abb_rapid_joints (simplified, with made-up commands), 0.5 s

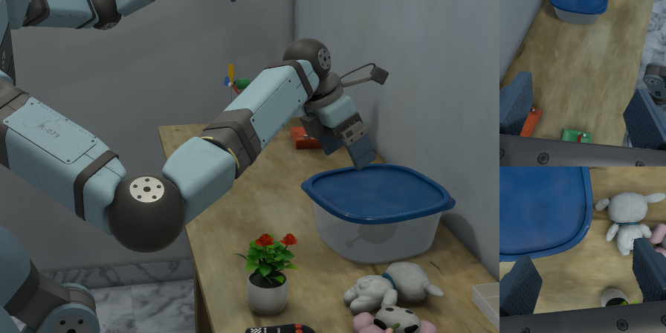R joints 63 42 -54 97 -127 90 29, 697 -294 227, 43 -1 -90, 21 -97 11, 94. L joints 68 49 -42 92 108 -80 140, 654 285 397, 18 -76 -62, -98 -20 -4, 94. Torso joints 266. Camera 288 -1543 725, 18 91 -37, 98 -19 0
T_ROB_R: MoveAbsJ [62.6,41.9,-54.0,97.1,-126.9,90.2,29.2], v10, fine, tool0;
T_ROB_R: g_MoveTo 94.0;
T_ROB_L: MoveAbsJ [67.8,48.6,-42.2,92.3,107.7,-79.8,139.8], v10, fine, tool0;
T_ROB_L: g_MoveTo 94.0;
Set_torso [266.5];

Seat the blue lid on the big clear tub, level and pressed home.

T_ROB_R: MoveAbsJ [62.6,41.9,-54.0,97.2,-126.9,90.4,29.4], v10, fine, tool0;
